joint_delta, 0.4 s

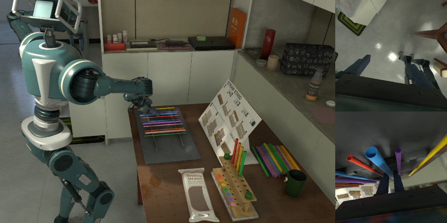R joints 72 3 -119 70 32 -79 -56, 566 -74 789, 66 -38 -65, 50 86 0, 14. L joints 1 103 9 110 106 -95 21, 353 441 1096, 0 0 -100, 0 -100 0, 110. Torso joints 423. Base. Camera -463 -1267 1766, 58 63 -52, 75 -66 4

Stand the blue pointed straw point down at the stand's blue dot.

R500502500502500500500494 B500500500
